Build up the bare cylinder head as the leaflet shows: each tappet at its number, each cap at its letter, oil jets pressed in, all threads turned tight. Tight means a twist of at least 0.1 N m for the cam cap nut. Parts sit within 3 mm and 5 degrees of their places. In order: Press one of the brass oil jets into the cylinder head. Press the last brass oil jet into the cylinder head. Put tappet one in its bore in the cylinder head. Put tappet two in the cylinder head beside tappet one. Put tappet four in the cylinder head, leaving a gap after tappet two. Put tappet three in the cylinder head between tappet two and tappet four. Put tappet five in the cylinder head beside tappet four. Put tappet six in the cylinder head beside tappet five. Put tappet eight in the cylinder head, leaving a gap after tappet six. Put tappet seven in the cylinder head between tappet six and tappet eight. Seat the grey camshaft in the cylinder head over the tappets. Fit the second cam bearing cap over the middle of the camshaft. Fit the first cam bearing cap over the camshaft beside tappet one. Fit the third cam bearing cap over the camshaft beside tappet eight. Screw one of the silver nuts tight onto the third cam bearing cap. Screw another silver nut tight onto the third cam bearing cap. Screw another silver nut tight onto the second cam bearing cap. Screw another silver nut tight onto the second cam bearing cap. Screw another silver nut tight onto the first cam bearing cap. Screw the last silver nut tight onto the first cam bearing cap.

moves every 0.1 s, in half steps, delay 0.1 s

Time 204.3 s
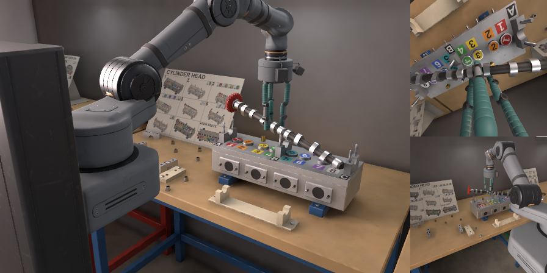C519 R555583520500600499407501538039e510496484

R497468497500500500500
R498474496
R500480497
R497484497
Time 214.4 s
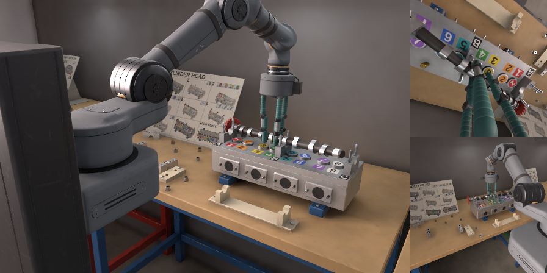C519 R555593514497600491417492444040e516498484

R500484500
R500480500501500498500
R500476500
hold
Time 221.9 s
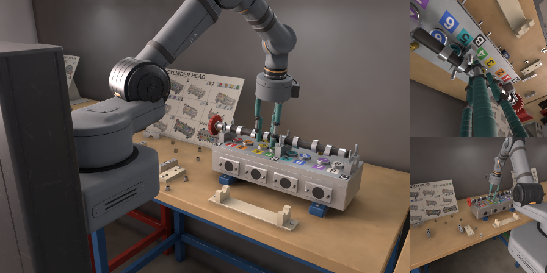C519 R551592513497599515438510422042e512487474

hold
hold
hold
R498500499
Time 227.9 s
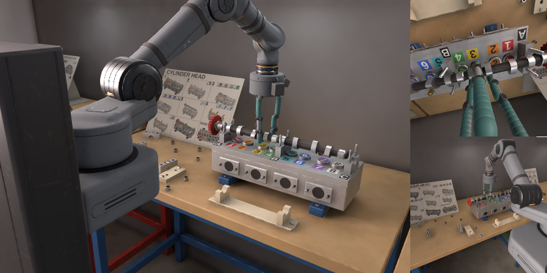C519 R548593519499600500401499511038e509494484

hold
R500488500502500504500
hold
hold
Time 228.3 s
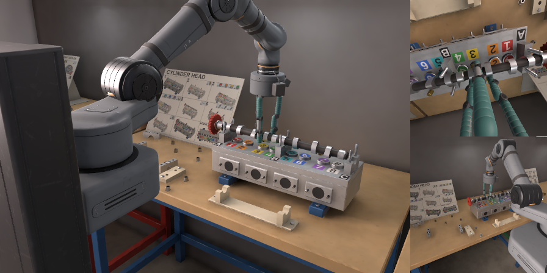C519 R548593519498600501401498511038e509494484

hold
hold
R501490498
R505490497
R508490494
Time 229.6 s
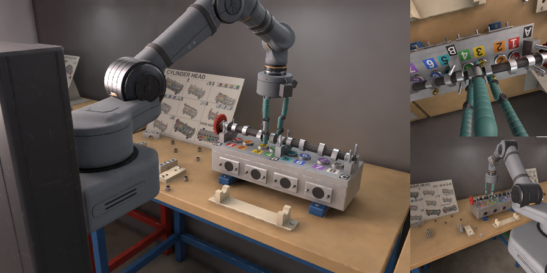C519 R553593517497600502401497511038e513495482

R506486492
R504488495
R501478496
hold
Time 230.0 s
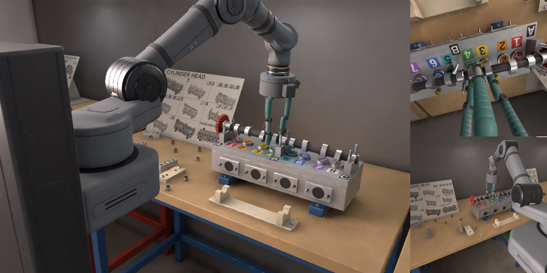C519 R554593516497600501401497511038e514495481

R498482499498498499500
hold
hold
hold
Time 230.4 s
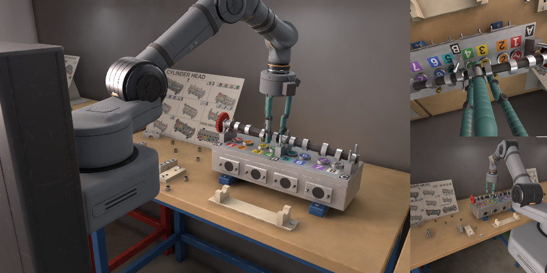C519 R555592516497600501401497511038e514495481

hold
R495486496
R494486495
hold
hold
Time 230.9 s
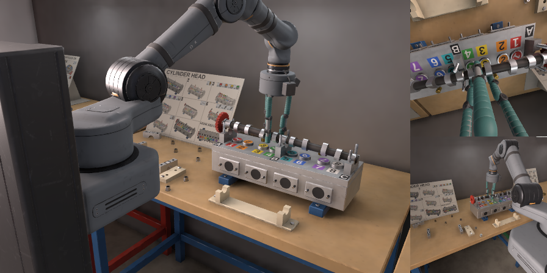C519 R554592516497600501401497511038e513494481

hold
hold
R500490497496498499500
R500492497494498500500
R500494497494500500500
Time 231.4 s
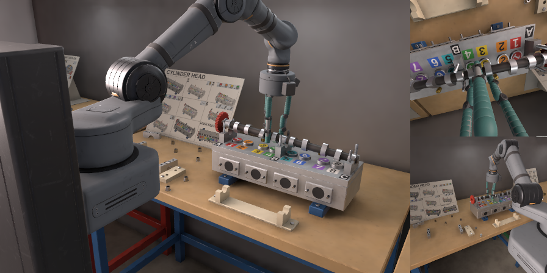C519 R554592515497600500401497510038e513494481

R500496497492500501500
R498498499490500502500
R498498499490500502500
R497496497493498499500
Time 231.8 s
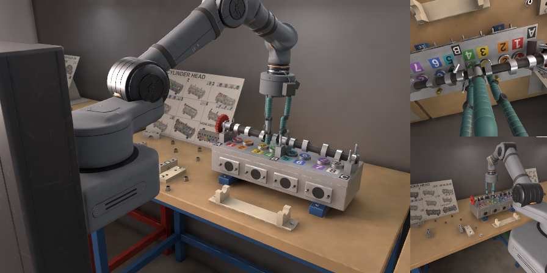C519 R554593515495600495401496511038e515498484

R497496497496498499500
R497494497
R498496499498498499500
R498496499
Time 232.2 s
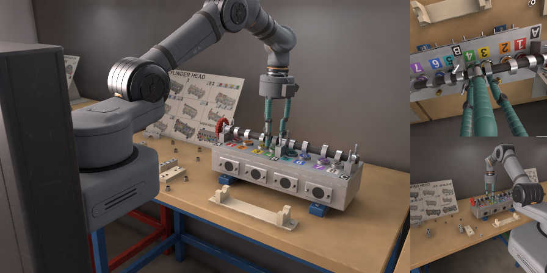C519 R554595515496600491401497511038e516500485

R498496499
R498496499
hold
hold
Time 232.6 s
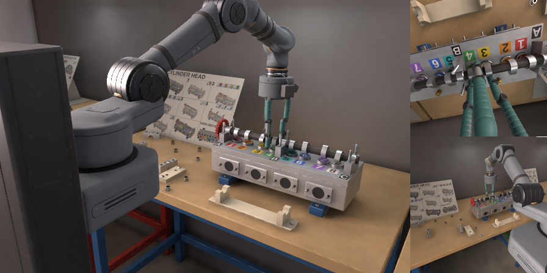C519 R554595515497600491401498511038e515500486

R497506500502500501510
R497504500502500501506
R496500502
R497494503
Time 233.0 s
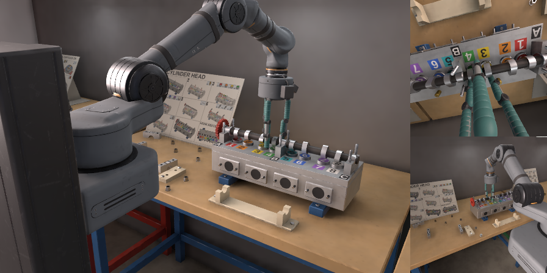C519 R554596515497600492401497511045e515500486

R497484503
R499472502
R500462500
R493458502
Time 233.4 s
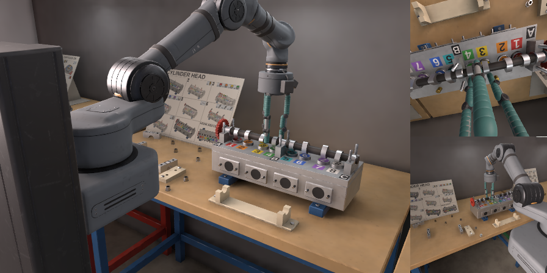C519 R554591516496600492401497511045e515499485

R464456511502496501500
R428458520503490500497
R399466526503488500500
R386474532503486500500
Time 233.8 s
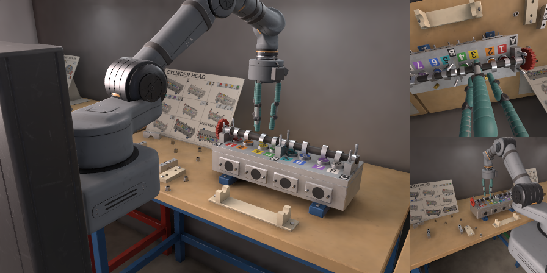C519 R543582519497600493400497506043e508492484

R386480532503486500500
R387480530503488500500
R385480530503486500500
R385484533503486500500
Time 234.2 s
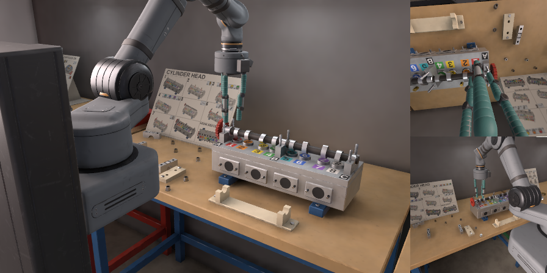C519 R519578525498600496400498496042e489482485

R392506531502486501500
R403534528503486503500
R414564524504486501500
R422582523503486500500
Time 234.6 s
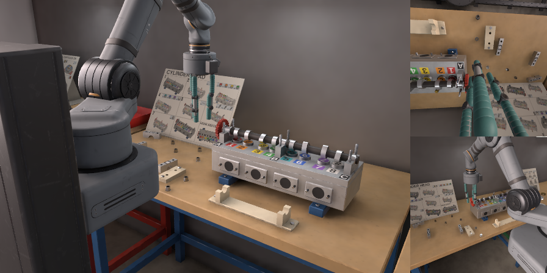C519 R496581532499600498401499485042e474479486

R427590521503486500500
R428592520502486501500
R428592520502486501500
R433588519502486501500e462552541
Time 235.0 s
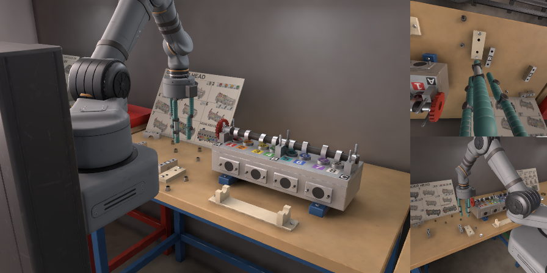C519 R480601536499600499403499475042e466486495

R451574514503490500500e470546532
R471554509503494500500
R489526504
R499508502
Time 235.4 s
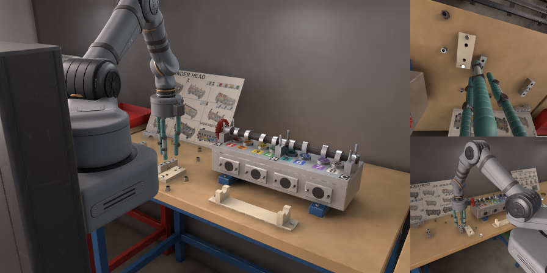C519 R470616538499600499405499469042e460495503

hold
hold
hold
hold
R504500501
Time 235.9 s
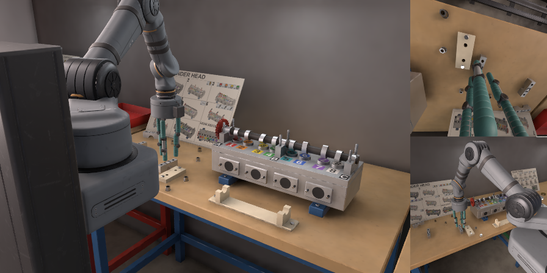C519 R470616538499600500405499469042e460496503

hold
R502502501
hold
hold
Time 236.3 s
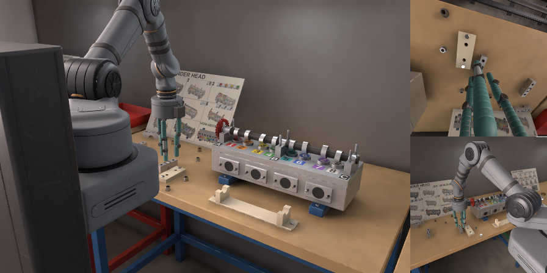C519 R471616539499600500405499469042e461496503

R500514500498498499500
R500528500
R499532502500498497500
R499526502501496498476
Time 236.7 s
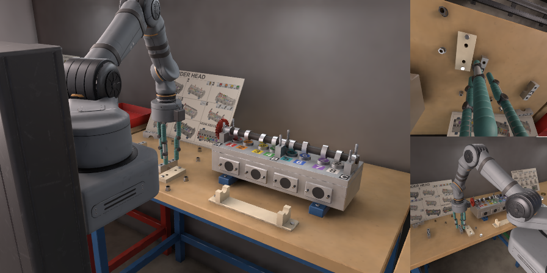C519 R471620539499600499405499468042e461499505

R498516499500498500500
R503506500500502500500
R503502500500504500500
hold
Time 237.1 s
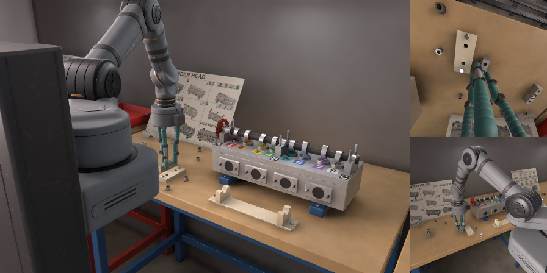C519 R471623539500600499405500468029e461501506

R498500499500502500500
hold
hold
hold
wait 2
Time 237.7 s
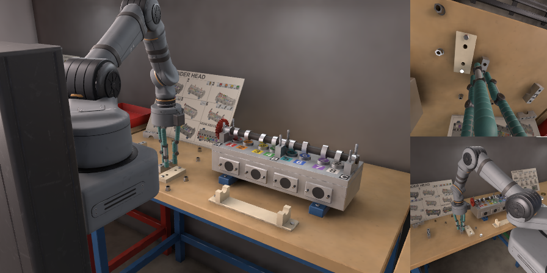C519 R471623538500600499405500469028e461501506

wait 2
R499490502
R501478498500496500500
R519460493500476500500
R541446485500456500500
